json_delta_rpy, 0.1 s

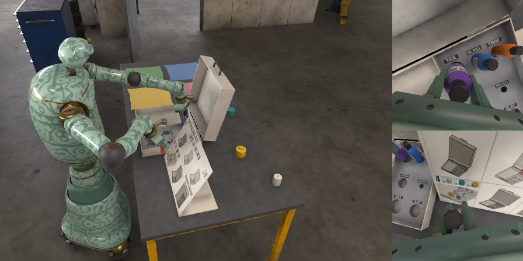R 443 -229 182, 46 19 -87, 37 -93 0, 18. L 628 65 109, 14 -11 -98, -63 -78 0, 44. Base. Camera 291 -1366 1160, 22 76 -61, 96 -26 1

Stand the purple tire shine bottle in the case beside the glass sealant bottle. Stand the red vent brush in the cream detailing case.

{"right": {"grip": 0.14}, "left": {"position": {"x": 0.3, "y": 0.0, "z": -2.1}, "grip": 0.38}}
